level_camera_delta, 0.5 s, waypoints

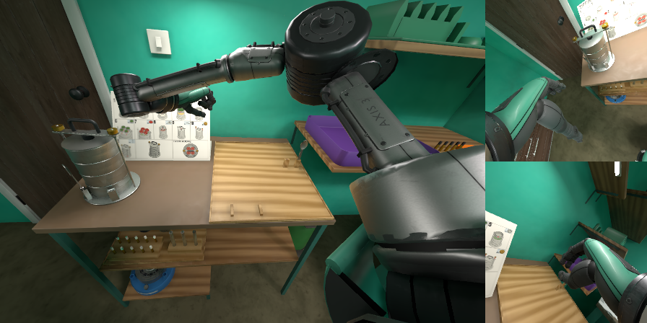R -100 189 514, 35 76 54, 44 -65 63, 12, tips 15 34 124, 24 60 125, 7 61 125, -10 40 66, -21 39 60. L -428 169 95, 0 100 0, 57 0 -82, 96, tips 15 12 123, 21 -106 124, 4 -106 125, -13 -107 122, -28 -104 102. Base. Head -35 29. Camera 499, 5 59 81, 100 -8 0

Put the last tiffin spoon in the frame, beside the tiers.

R498500499500500500499t499501500i500500500m499501500r500500500l501500500 L498501499 B492478500 E501500
